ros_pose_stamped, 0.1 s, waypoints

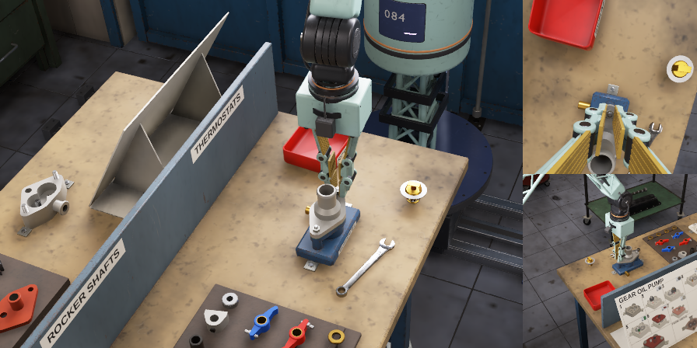R 821 113 100, 0 0 -100, -8 100 0, 12. Camera 1946 618 1296, -63 -38 -68, -44 89 -9
pose: {position: {x: 0.8208, y: 0.1127, z: 0.1003}, orientation: {x: 0.038, y: -0.999, z: -0.002, w: 0.002}}
gripper: {position: 0.0122}

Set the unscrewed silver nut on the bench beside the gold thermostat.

pose: {position: {x: 0.8208, y: 0.1128, z: 0.1022}, orientation: {x: 0.368, y: -0.930, z: 0.000, w: 0.001}}
gripper: {position: 0.0075}
